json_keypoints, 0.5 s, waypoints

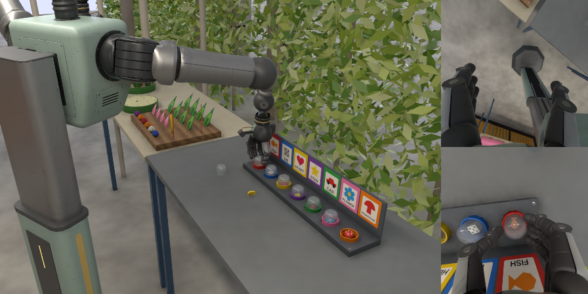R 593 -308 62, 2 6 -100, 51 86 6, 43, tips 0 -29 145, 23 23 146, 0 32 147, -23 24 146. L 299 262 460, -1 -1 -100, 1 -100 1, 126, tips 0 76 145, 23 -74 147, 0 -74 147, -23 -74 147. Base. Camera -659 -998 780, 74 52 -43, 57 -82 -2
{"right": {"points": [590.9, -314.6, 181.3, 576.7, -334.8, 59.7, 609.0, -280.6, 63.3], "thumb": [0.0, -29.1, 144.9], "index": [23.0, 23.4, 145.6], "middle": [0.0, 31.8, 147.2], "ring": [-23.0, 24.0, 145.6]}, "left": {"points": [300.3, 262.8, 579.9, 300.1, 188.6, 460.6, 298.8, 334.7, 459.2], "thumb": [0.0, 75.7, 144.9], "index": [23.0, -74.0, 146.6], "middle": [0.0, -74.0, 146.6], "ring": [-23.0, -74.0, 146.6]}, "base": [0.0, 0.0, 0.000]}

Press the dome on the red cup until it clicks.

{"right": {"points": [597.5, -300.5, 207.6, 586.7, -317.3, 83.7, 623.2, -254.7, 93.7], "thumb": [0.0, -36.4, 144.9], "index": [23.0, 34.5, 146.8], "middle": [0.0, 35.8, 147.2], "ring": [-23.0, 34.0, 146.5]}, "left": {"points": [299.8, 261.6, 579.9, 299.5, 188.6, 459.9, 299.4, 334.7, 459.9]}, "base": [-0.2, 0.2, 0.000]}
